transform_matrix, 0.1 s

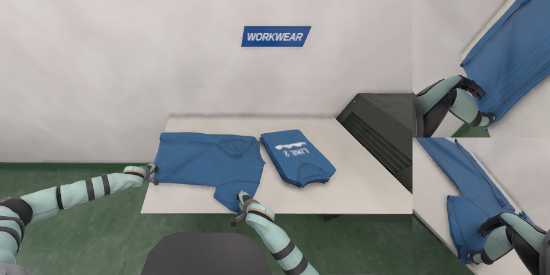R 297 -155 25, 0 0 -100, 100 1 0, 39, tips 12 14 104, 18 65 105, 4 64 105. L 439 268 26, 0 0 -100, -100 -1 0, 38, tips 12 -14 104, 18 -65 105, 4 -64 105. Base. Head 0 45. Camera 88 1 689, 69 0 -73, 0 -100 0
right matrix: -0.009 1.000 0.000 0.297 1.000 0.009 0.003 -0.155 0.003 0.000 -1.000 0.025; gripper: 0.039; thumb: 0.012 0.014 0.104; index: 0.018 0.065 0.105; middle: 0.004 0.064 0.105
left matrix: 0.008 -1.000 0.001 0.439 -1.000 -0.008 0.003 0.268 -0.003 -0.001 -1.000 0.026; gripper: 0.038; thumb: 0.012 -0.014 0.104; index: 0.018 -0.065 0.105; middle: 0.004 -0.064 0.105
base: 0.000 0.000 0.000
head: -0.002 0.784

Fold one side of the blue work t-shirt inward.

right matrix: -0.009 1.000 0.000 0.297 1.000 0.009 0.002 -0.155 0.002 0.000 -1.000 0.020
left matrix: 0.008 -1.000 0.000 0.439 -1.000 -0.008 -0.007 0.268 0.007 0.000 -1.000 0.021
head: -0.002 0.782
